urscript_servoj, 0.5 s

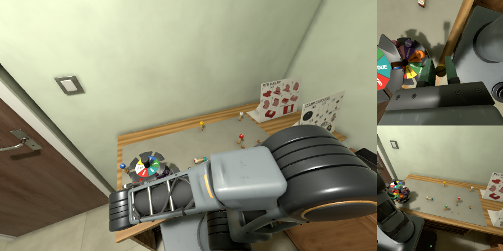R joints -67 -15 141 -28 78 -41, 213 137 192, 30 -48 -82, -87 -50 -2, 24. Torso joints 489. Base. Camera 18 135 674, 70 -27 -66, -37 -93 0
servoj([-1.1674, -0.2653, 2.4598, -0.4915, 1.3541, -0.7118])
rq_move(189)
set_torso([0.489])
set_base([0.000, 0.000, 0.0000])

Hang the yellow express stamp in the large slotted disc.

servoj([-1.2157, 0.1680, 2.1796, -0.5254, 1.2830, -0.6012])
rq_move(255)
set_base([0.000, 0.000, 0.0001])
